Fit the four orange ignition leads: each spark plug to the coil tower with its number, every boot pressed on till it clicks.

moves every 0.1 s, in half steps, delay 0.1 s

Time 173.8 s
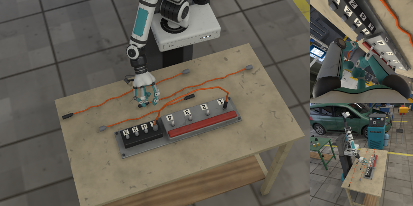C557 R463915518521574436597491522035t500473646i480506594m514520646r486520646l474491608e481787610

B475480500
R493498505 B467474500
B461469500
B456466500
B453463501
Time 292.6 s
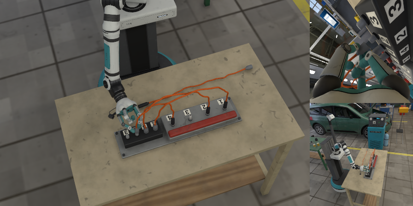C557 R447928492547527416588490546013t500480650i480506593m508511644r496510642l474492608e427823595

R500508502
R500506502
R500504502
R500504502
R499504504
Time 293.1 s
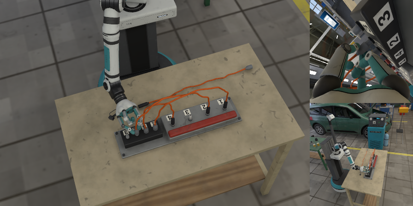C557 R447931492547528416588489545013t500480650i480506593m508511644r496510642l474492608e427825594

hold
hold
hold
hold
R500504502
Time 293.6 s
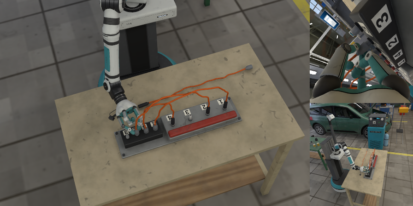C557 R447931492547527416588489545013t500480650i480506593m507511644r496510642l474492608e427825594

R500508502
R500508502
R499510504
R499510504
R500510502
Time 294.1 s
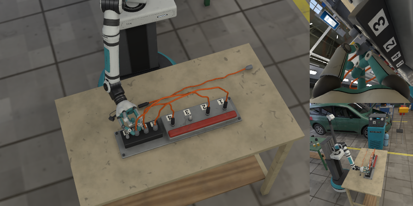C557 R447933492546527416588489545014t500480650i480506593m506511644r495510642l474492608e426827593

R500512502
R501514504
R501516504
R502518502
R501516504
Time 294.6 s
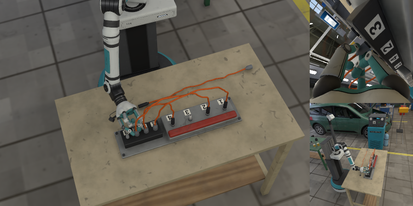C557 R447934492546526416588489545014t500481650i480506593m506512643r494510642l474492608e426828592

R501518504t500510495
Rt500516491
R500518502t500521487
Rt500527484
Rt500528483
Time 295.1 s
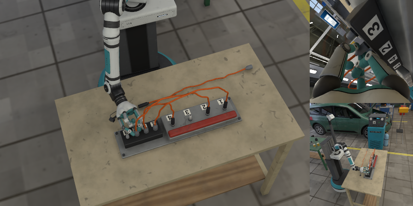C557 R447935492547526415588490546014t500479650i480506593m504511643r492510642l474492608e426829592

R500514502t500528483
R500510502
R500504502
R500500502
R500498502
hold
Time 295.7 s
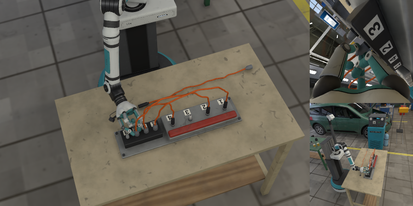C557 R447934492547527416588489545014t500480650i480506593m505511643r493510642l474492608e426828593

hold
Rt500495499m502502499r500500498
Rt500491498m505505500r496505500
Rt500490498
Rt500489498m504506500r496506500
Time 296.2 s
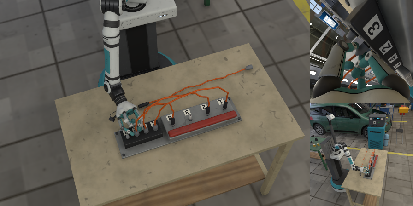C557 R447935492546528416588489545024t500473648i480506593m509515643r491513642l474492608e426828593

R500496502t500495500m505507501r496506499
Rt500501500m504505502r495507503
Rt500509498r496505503
Rt500515494
Rt500508496m501500501r499500502
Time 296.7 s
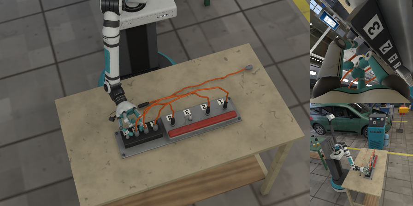C557 R447935492546528416589489545033t500477645i480506593m514521645r485521644l474492608e426828593

Rt500501499r500499502
Rt500497498m500499501
Rt500493499
Rt500498498
R496496509t500503498
R490492520t500505499r500500501
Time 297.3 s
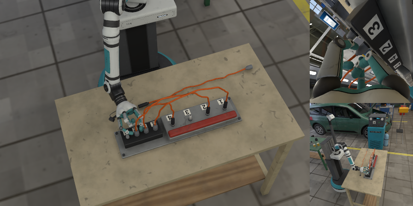C557 R447935492546528416588489545034t500475642i480506593m514520646r485520646l474492608e426827593

R482488531t500503500
R478482540t500500502
R477474546507500504500m500500501
R474462548517500507500t500499502
R477454546524500513500t500498502
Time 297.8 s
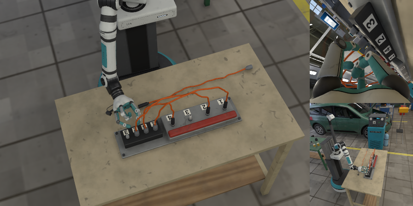C557 R442930501546531417589489545032t500478643i480506593m514520647r485520647l474492608e423817601

R477448544529500516500t500498502
R477446542531500516500t500498502
R475446544529500516500t500498502
R475456542524500513500t500497502
R478468537515500509500t500498501
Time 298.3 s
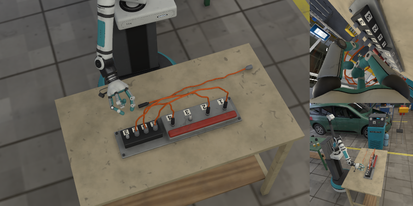C557 R435918513540557428590490542034t500475646i480506593m514520647r485520647l474492608e426800620

R487484522507500505500
hold
hold
hold
Ri500500501m501500500l500500501
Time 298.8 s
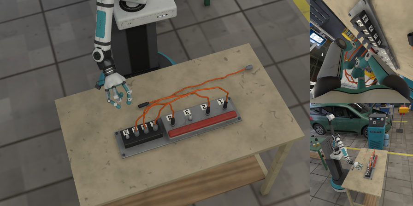C557 R433915517538561431591491541035t500474647i480506593m514520647r485520647l474492608e427798623

Rt500491503i505499516m506507503r495507503l494498513
Rt500472506i547485554m517522506r485521505l469490533
Rt500456505i603466551m527537504r472538504l435479531
Rt500449498i621461520m528539499r473537500l425476510
Rt500466495i590471491r477532495l442481489
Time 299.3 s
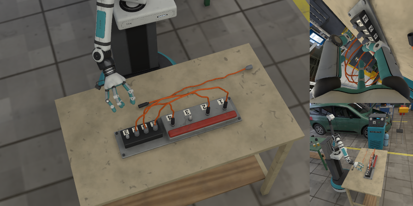C557 R433915517538561431591491541117t500430653i563479653m538552653r462552653l417473645e427798623

Rt500480494i543486481m515520494r485520494
Rt500492497i515495490l489496492
Ri510497492l495499496
Rt500498499i507498494r499502499
R500498502500502498500t500510500m499499500r502498500
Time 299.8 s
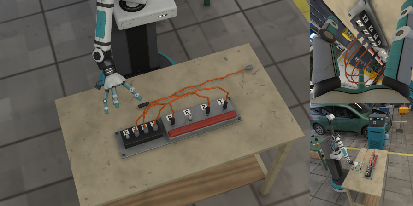C557 R433915517538561431591491541158t500410647i611464631m553572647r447572647l388464630e427798623

R499494504504510493500t500513500i502499498m496495500r504495500
R501490504507518487500t500512500m494493500r506493500
R501486504509528484500t500508499m494492499r506492499l498499498
R502484502513536478500t500506499m494492499r506492499
R502482502514546472500t500504500m494492500r506491500
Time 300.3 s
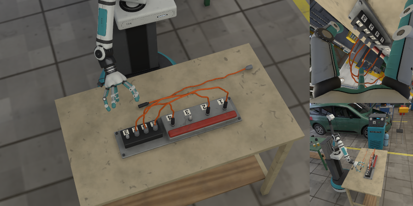C557 R433913517531562428595477521135t500427646i613463629m545562647r455562647l389464631e429796626

R499480504516552471500t500504500m494492500r506491500
R499478506516552469500t500505500m494491500r507491500
R503478507516552469500t500506500m493491500r507491500
R503480505516552469500t500507500m493491500r507491500
R505480505514552468500t500507500m493491500r507490500
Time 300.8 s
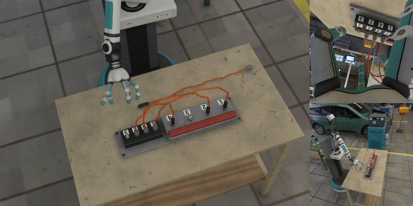C557 R433908518514567427582451472108t500434646i613463629m535549647r465549647l388464630e434792633

R505482507514554468500t500508500m493490500r507490500
R506486509514554468500t500508500m493490500r507490500
R506488509512554468500t500508500m493490497r507490496
R506490509512550472500t500508500m493490493r507490492
R504494509508538479500t500510500m493491490r506491490
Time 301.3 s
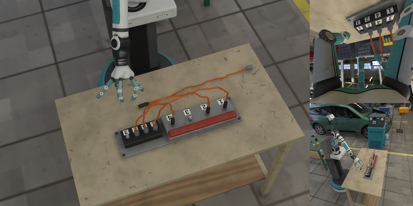C557 R434905520499573432542438433075t500447646i613463629m525534644r476533643l388464630e438790638

R505496507505528485500t500511499m494491489r506492490
R503498507503526486500t500511495m494492492r506492493
R503496507503532486500t500511491m494492496r505493497
R506496509503544482500t500511488m498497499r502497499
R510498510503554476500t500510491m498497499r502497499
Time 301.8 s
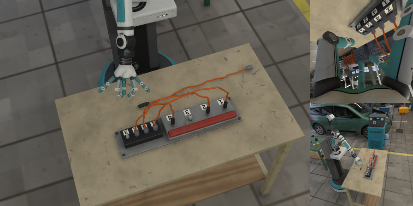C557 R436905522490577437510438422044t500465638i613463629m516522633r484522633l388464630e440789639

R510500512501558474500t500510495
R511502514501558474500t500504501i499500500m498497498r502497498
R513506515501558474500t500494504m500499500r501500500
R513508517501560476500t500496499m500499500r500500501
R515510517501560476500t500502498i502499498m500500501r500500501
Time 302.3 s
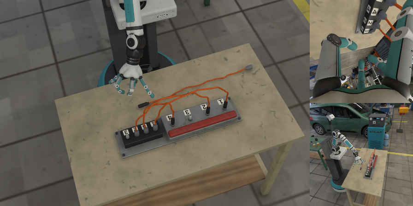C557 R439906526477581447454443432040t500468636i609464633m515520632r485521632l388464630e443790637

R517512520501560476500t500507496r500499500
R517514518501560476500t500512495i502500498m496495497r504494496l501500501
R517514518500558478500t500502500i503499497m499500500r500500499l499499499
R515516517500560478500t500500501i504499496m500501501r499501501
R517516518502560478500i503499498r498503502
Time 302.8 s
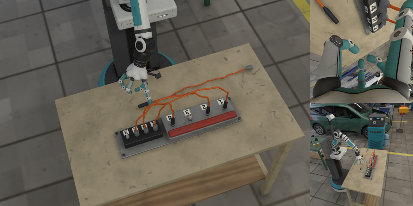C557 R443910530470587462415457470032t500476632i609464633m513519632r486519631l388463630e446792633

R517518516502560478500i503499498l499500499
R516518513500560478500i503499497
R516520513500560478500m501500500
R518520514500560478500
R518524514502558478500
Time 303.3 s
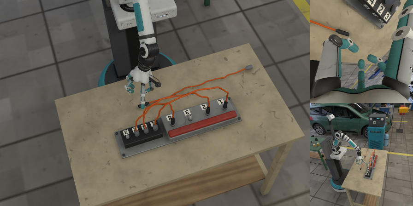C557 R448916535472594480405476521034t500475633i611464631m515520633r485520633l389464631e449795626

R518524512502558478500
R516528511502560478500
R514530513500560478500
R514534513501560476500
R514538511500558478500
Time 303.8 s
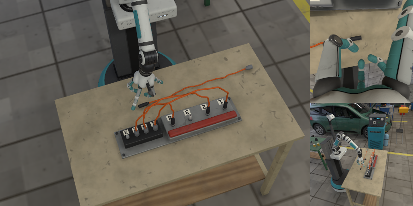C557 R454924538485599494428493569034t500475633i611464631m515520633r485520633l389464631e448799620

R512548511502552480500
R509554508501544484500
R503558505500532490500
R501556504499520494500
R499544504499510496500
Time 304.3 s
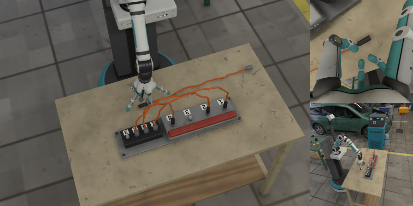C557 R456939540495600498457499590034t500475633i611464631m515520633r485520633l389464631e448804612

R497530504
R497514504
hold
hold
R500506500500502500500
R500516498
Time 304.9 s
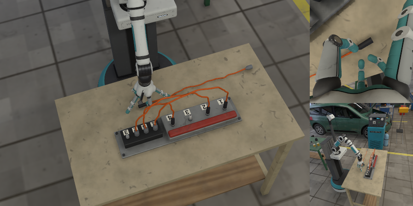C557 R456943540496600498458500591034t500475633i611464631m515520633r485520633l389464631e448806610

R502528498500504498500
R502534498
R500532498500502500500
R498526500
R498520502
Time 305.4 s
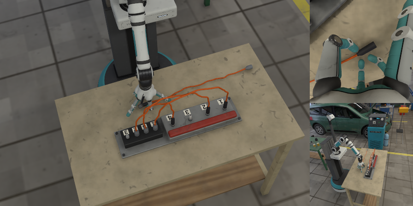C557 R457951539497600499460500592034t500475633i611464631m515520633r485520633l389464631e449811605

R498514502
R498506502
hold
hold
Rl498499498
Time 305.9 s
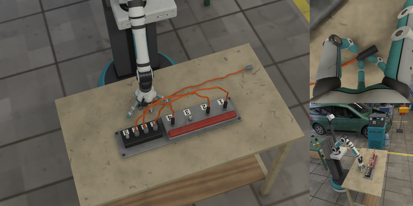C557 R457954539497600499461500592034t500475633i611464631m515520633r485520633l388464630e449812604

Rt500502500m498498500r501499500
Rt500505500m497496500r503496500l499500499
Rm497496500
Rt500505500m497496499r503496500
Rt500504500m497495499r503496500
Rt500504500m497496500r503496500
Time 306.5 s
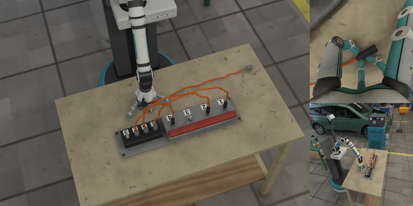C557 R457954539497600499460500592023t500481633i611464631m512516633r488516633l387464629e449812604

Rt500505500m497496500r503496500
Rt500499500m500501500r503496500
Rt500499500r503496500
Rt500503498m498497498r501499499
Rt500508495i499501501m496494496r502497496l504501504
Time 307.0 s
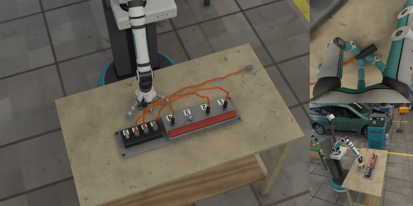C557 R457954539497600499460500592018t500482633i611464631m510515633r492511633l387464629e449812604

Ri495502504l506502505
Rt500507495i493502506r502496496
Ri494502505m497494497l506502505
Rt500507495i496501503m497494496r502495496l506502505
Rr502495497l506502505
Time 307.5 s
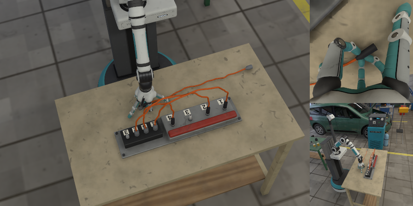C557 R457954539497600499461500592015t500484632i603466638m509513632r492512632l390465632e449812604

R498498502t500508495i497501502m497493495r503494496
R498494502t500509494m496493495l506502505
R498486502m496492495l506502505
R498472502i497501502l506502505
R500458502i497501502l506502505
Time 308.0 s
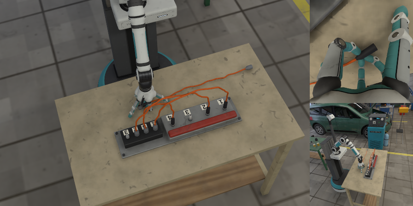C557 R457952539497600499461500592014t500485632i600468640m508513632r492512632l395466636e449810606

R500448502l506502504
R500446502
R498466502
R498488502r503493496l503501502
R498498500l504501502
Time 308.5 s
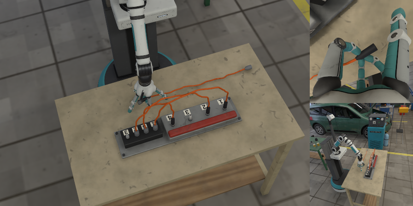C557 R457941539497600498460500592014t500485632i597468642m508513632r492512632l402469641e448806611

hold
hold
Ri498501501r503493495l502501501
Ri496501502l507502503
Ri491503505l509503504
Ri491503505l509503504
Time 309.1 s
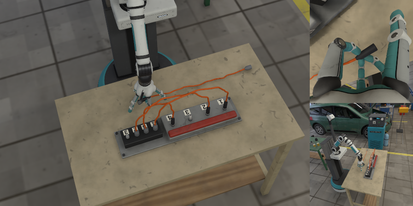C557 R457941539496600499460500592014t500484632i593470644m508513632r492511632l412471646e448806611

Ri491503504l509503504
Ri491503504l509503503
Ri491503504l509503503
Ri491503503l509503503
Ri491503503l509503502
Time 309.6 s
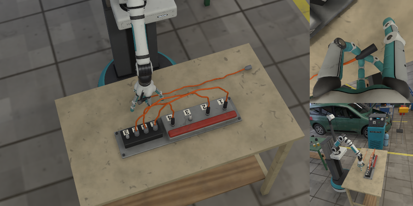C557 R457941539496600499460500592014t500484632i579474650m508513632r492511632l424476650e448806611

Ri491503503l509503502
Ri491503502l509503502
Ri491503502l509503501
Ri503499498l497499498
Ri497501500l509503501
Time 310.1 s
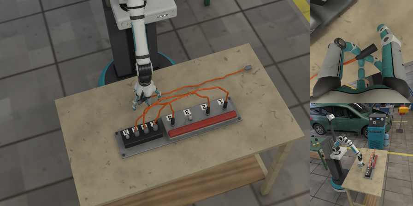C557 R457941539496600499460500592014t500485633i568478653m508513632r492511632l436479652e448806611

Rt500509493i495502501m497492494l509503501
Ri491503501l509503501
Rl508502500
Ri496501500l506502500
Ri496501500l505502500
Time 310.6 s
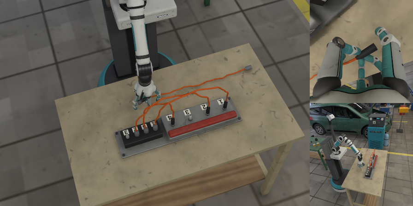C557 R457941539496600499460500592014t500485633i561480653m508513632r492511632l446483653e448806611

Ri496501500l504501499
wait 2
Ri497501500l503501499
Ri495502500l504501499
hold
Ri496501500l503501499
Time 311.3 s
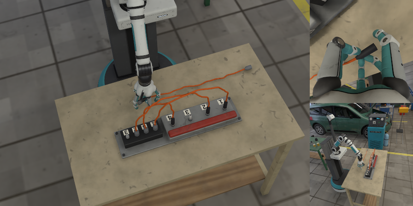C557 R457941539496600499460500592014t500485633i553483653m508513632r492511632l454485651e448806611

Ri497501499l503501499
Rl503501499
Ri498501499l503501499
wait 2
R484474497493500495500
R469444494485498491500
R449412490476496489500
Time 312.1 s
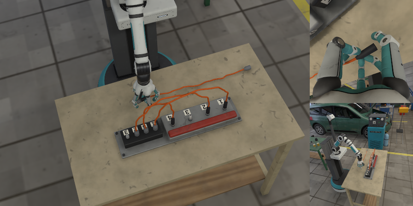C557 R454936538500600493460506592014t500485633i550484652m508513632r492511632l458486650e445802615

R435392487467496489500
R428384484461496492500
R426384483460494496500
R424388481461494502500
R422390481460496506500
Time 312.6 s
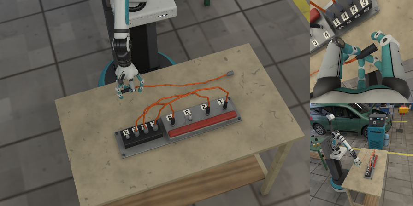C557 R436906532506592461457538582014t500485633i550484652m508512632r492511632l458486650e437789640

R421392478461496511500
R417392477462496515500
R417396477466496520500
R415398477467496524500
R415396475468496526500
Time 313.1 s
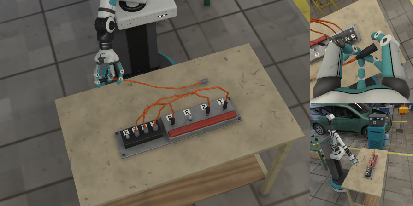C557 R414878525496574433446555564014t500485633i550484652m508512632r492511632l458486650e437785656

R417396475469496531500
R420394474473496535500
R422392474474498540500
R427390475477498542500
R435388479479496545500
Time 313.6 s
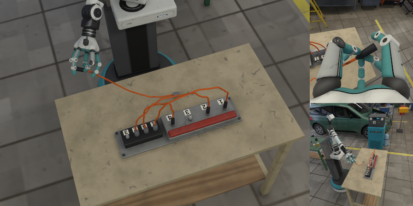C557 R392849518478551417427548548014t500485633i550484652m508512632r492511632l458486650e437785661

R445386481480498547500
R454390485482498547500
R470404488485498544500
R481420492488500538500
R493432496491502533500
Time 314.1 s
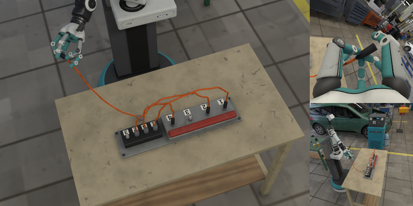C557 R381822513465527410411521541014t500485633i550484652m508512632r492511632l458486650e438785663

R502442500492502529500
R510452502495500527500
R514460501497500526500
R518466502497498524500
R524472503498498522500
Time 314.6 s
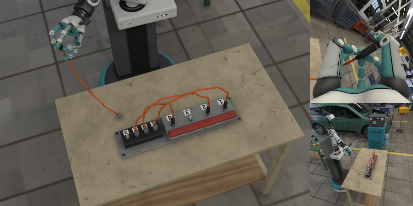C557 R384809513460513409408500540014t500485633i550484652m508512632r492511632l458486650e439785666

R527476505500498522500
R531482506500498520500
R540488506500496520500
R546494507502494521500
R553500509504494521500
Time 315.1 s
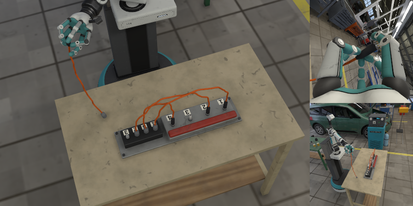C557 R393805514461506408409482537014t500485633i550484652m508512632r492511632l458486650e440785670

R559506510506494522500
R569516510506492524500
R581526512507490526500
R595538515509486528500
R605548517511484529500
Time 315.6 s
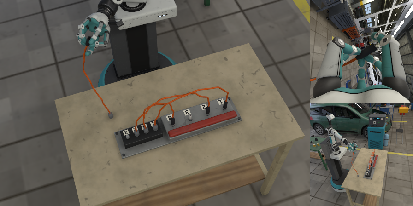C557 R414811517468503405413459528014t500485633i550484652m508512632r492511632l458486650e440785675

R612556520512484531500
R616562521514482533500
R614564523514480533500
R611566526513478535500
R608570530513476535500
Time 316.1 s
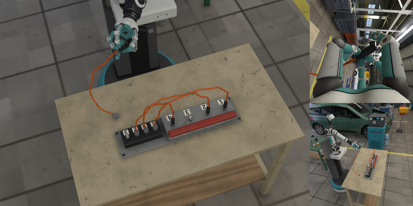C557 R445827523482507402427432508014t500485633i550484652m508512632r492511632l458486650e438785677

R606574529515474538500
R605580527515474540500
R601584526514472542500
R593586523514472544500
R586586517513472545500
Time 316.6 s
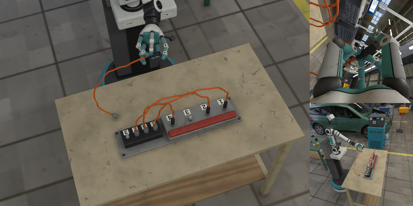C557 R473849530501517401458411484014t500484633i550484652m508512632r492511632l458486650e438785671

R579586512511472547500
R569586510507474548500
R560582506505474548500
R555578503503474547500
R547574499500476549500
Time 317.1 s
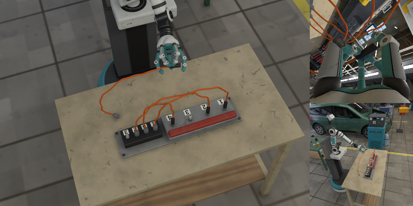C557 R492872532514527405506404474014t500484633i550484652m508512632r492511632l458486650e446785656

R542570496496478550500
R536566493494478550500
R529564489493478547500
R525560487490478549500
R522556484486478548500
